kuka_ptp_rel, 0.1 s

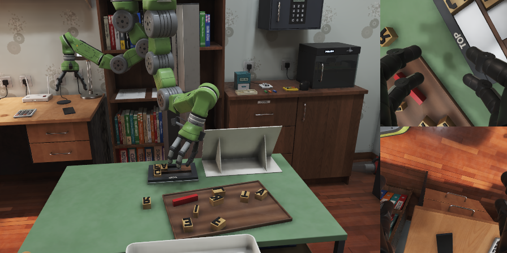R joints 39 -37 85 72 113 165 77, 360 -387 207, 10 8 -99, 99 -13 9, 126, tips 18 -74 147, 18 74 147, -18 74 147, -18 -74 147. L joints 87 -11 34 89 148 146 73, 202 542 95, 41 -7 -91, -81 -49 -33, 50, tips 18 33 147, 18 -33 147, -18 -33 146, -18 33 146. Torso joints 748. Base. Camera 708 1471 619, -48 -81 -35, -85 52 -2

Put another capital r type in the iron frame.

L: PTP_REL {A1 0.57, A2 0.80, A3 -0.44, A4 -0.50, A5 2.28, A6 -2.94, A7 -6.54}
